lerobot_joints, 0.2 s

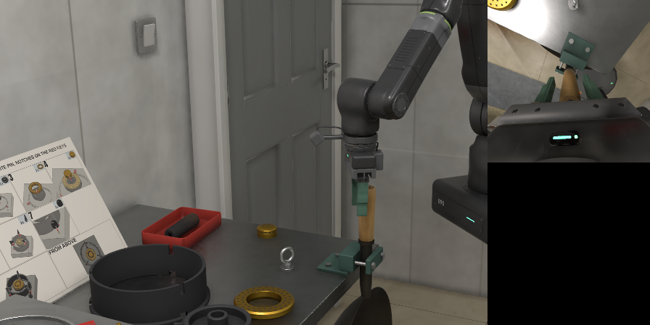R joints -25 35 97 0 47 42, 485 130 148, 0 0 -100, -28 -96 0, 55. Torso joints 491. Base. Camera 1131 1500 688, -27 -92 -28, -96 29 -3
{"j1.pos": -25.5, "j2.pos": 35.1, "j3.pos": 97.4, "j4.pos": -0.2, "j5.pos": 47.4, "j6.pos": 41.7, "grip.pos": 50, "t1.pos": 491.1, "forward.pos": 0.0, "left.pos": 0.0, "turn_left.pos": 0.0}

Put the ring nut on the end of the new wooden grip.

{"j1.pos": -22.0, "j2.pos": 37.6, "j3.pos": 91.7, "j4.pos": -0.2, "j5.pos": 50.7, "j6.pos": 35.7, "grip.pos": 47, "t1.pos": 491.0, "forward.pos": -0.2, "left.pos": 0.1, "turn_left.pos": 0.0}
